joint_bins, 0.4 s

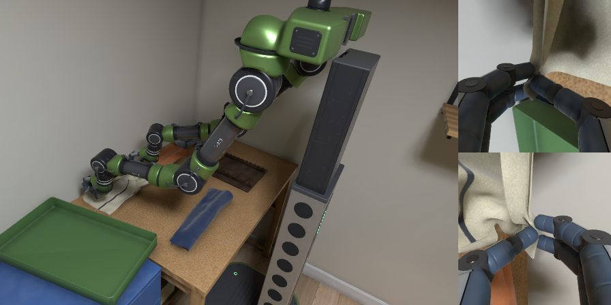R joints -30 31 48 -4 -70 21, 692 78 82, 76 13 -64, 63 11 77, 0, tips 0 -5 142, 12 8 145, -12 7 144. L joints 12 18 68 3 -77 -18, 692 316 82, 77 -7 -64, -64 6 -77, 0, tips 0 4 141, 12 -8 145, -12 -8 144. Torso joints 739. Base. Camera -210 935 939, 37 -77 -52, -86 -50 13

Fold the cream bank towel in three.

126 124 138 135 106 128 0 128 128 128 128 128 128 128 128 128 128 123 138 123 107 129 0 128 128 128 128 128 128 128 128 128 128 128 128 128
